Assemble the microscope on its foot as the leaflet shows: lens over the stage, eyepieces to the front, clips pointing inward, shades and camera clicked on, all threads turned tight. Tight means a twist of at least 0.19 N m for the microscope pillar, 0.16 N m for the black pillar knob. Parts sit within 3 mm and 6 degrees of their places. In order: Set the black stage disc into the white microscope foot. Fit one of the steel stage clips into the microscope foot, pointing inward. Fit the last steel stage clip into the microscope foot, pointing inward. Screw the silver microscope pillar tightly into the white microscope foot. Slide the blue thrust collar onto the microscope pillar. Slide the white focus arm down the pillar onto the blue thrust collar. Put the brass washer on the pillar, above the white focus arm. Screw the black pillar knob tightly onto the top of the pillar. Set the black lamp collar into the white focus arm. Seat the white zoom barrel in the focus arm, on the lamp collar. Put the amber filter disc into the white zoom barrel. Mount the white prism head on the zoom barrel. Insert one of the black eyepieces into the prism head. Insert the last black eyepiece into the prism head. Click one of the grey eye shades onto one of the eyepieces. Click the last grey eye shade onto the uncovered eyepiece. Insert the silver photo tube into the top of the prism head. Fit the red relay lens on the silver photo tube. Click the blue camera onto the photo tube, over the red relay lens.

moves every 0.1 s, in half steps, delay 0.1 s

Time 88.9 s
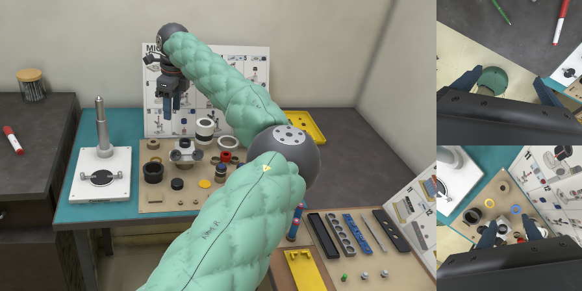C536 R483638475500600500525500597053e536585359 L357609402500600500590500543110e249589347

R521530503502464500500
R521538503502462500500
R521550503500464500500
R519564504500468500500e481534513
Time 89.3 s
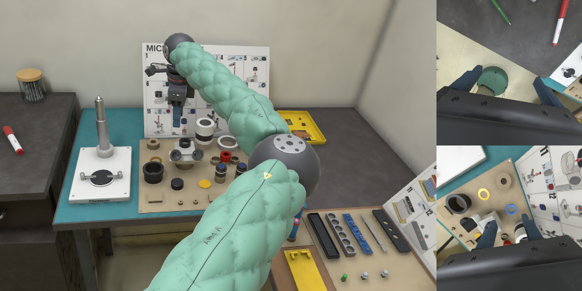C536 R487646476500600500496500600053e537590359 L357609401500600500590500543110e249589347

R511572502500480500500
R506570501500490500500
R503554497
R501532498
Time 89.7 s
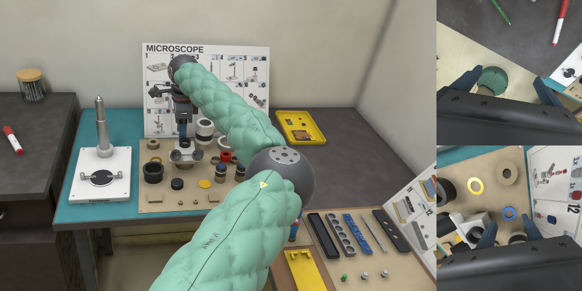C536 R489661477500600499483501599053e537597359 L357609402500600500590500543110e249589347

R499514496
hold
R501496498
hold
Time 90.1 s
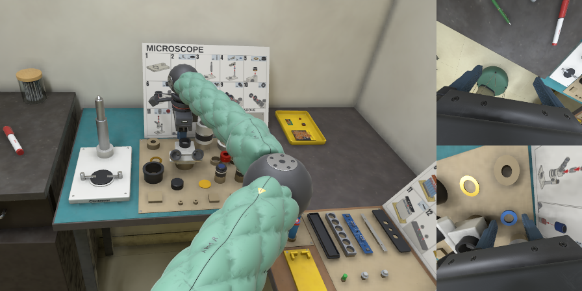C536 R489665477500600500483500599053e537598359 L357609401500600500590500543110e249589347

R501500498
R501506498
R501512496
R499516496
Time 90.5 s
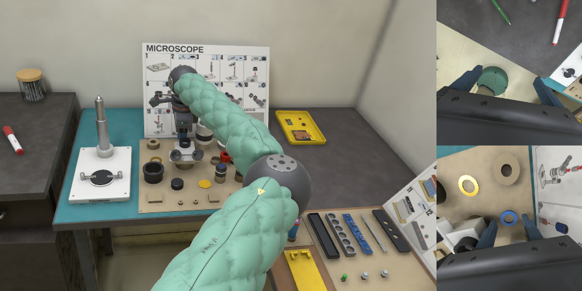C536 R489666477500600499483501599053e537599359 L357609402500600500590500543110e249589347

R501514496
R501508496
hold
hold
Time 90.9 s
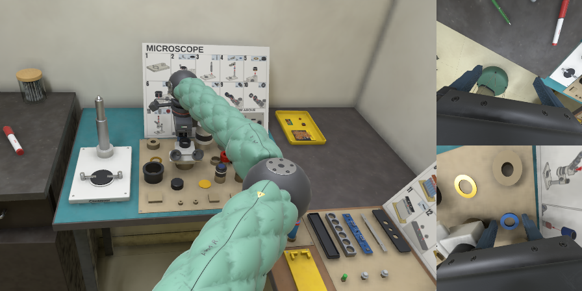C536 R489669477500600499483501599053e537600359 L357609402500600500590500543110e249589347

R501496498502500500478
hold
hold
hold
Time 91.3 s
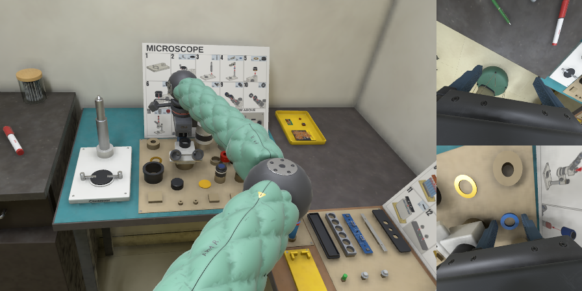C536 R489669477500600500483500599040e537600359 L357609402500600500590500543110e249589347

hold
hold
R501498498500500500493
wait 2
R500486498
R500470498e480494511
R500442498e484478510
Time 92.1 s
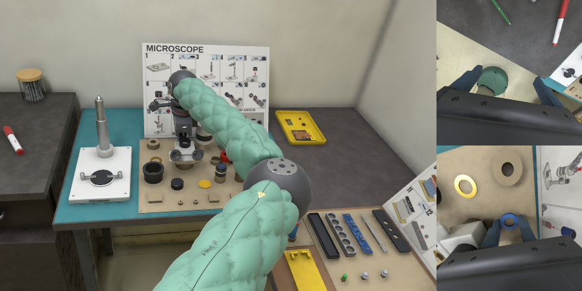C536 R489668477500600500483500599037e537600359 L357609402500600500590500543110e249589347

R497422495500502502500e486468510
R485406491500508500500
R470398489500512500500
R452412481498518500500
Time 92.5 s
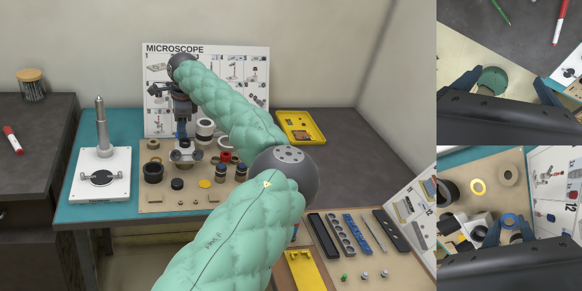C536 R487650476500600501487499599037e538589358 L357608402500600500590500543110e249589347

R439420480498526500500
R428426474500530500500e465470519
R425436471500532500500e462472522
R419436470500534500500e461476518
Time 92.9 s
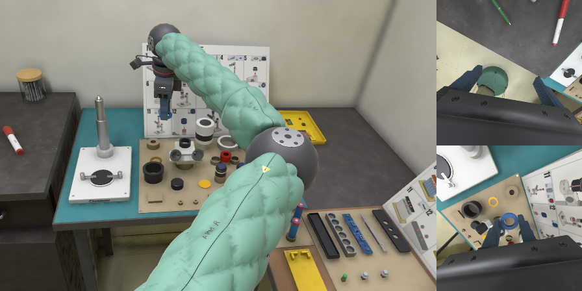C536 R473634471500600500507500600037e534582360 L357609402500600500590500543110e249589347

R419438470500534500500e454478524
R421440470500534502500e454478524
R419440470500534502500
R421440470498534500500
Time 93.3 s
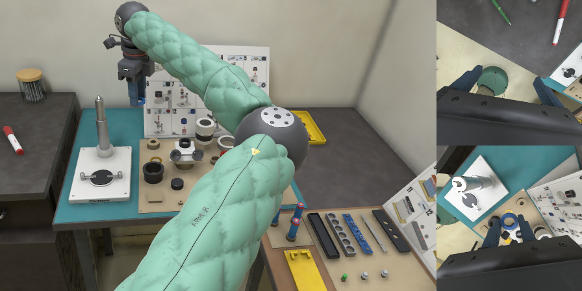C536 R454620465500600501533499594037e528575362 L357609402500600500590500543110e249589347

R421444472498532500500
R430466474500528502500e452488522
R443496477500524502500e463502517
R470514487500514500500e471514515
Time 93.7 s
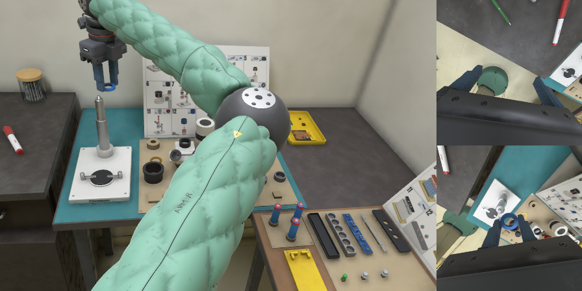C536 R437612460500600500554500584037e521571365 L357609402500600500590500543110e249589347

R490520494500506500500e480518511
R501514498
hold
hold
